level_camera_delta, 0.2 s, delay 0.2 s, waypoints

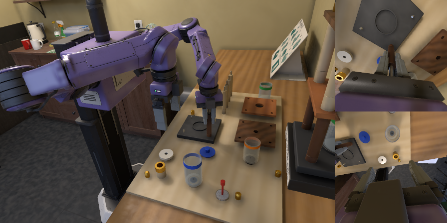R -33 364 558, 0 100 0, -39 0 -92, 94. L 110 512 730, 0 100 0, 100 0 0, 19. Base. Camera 627, -6 53 85, 99 10 0

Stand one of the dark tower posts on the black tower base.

R499500500 L500501501500624500481
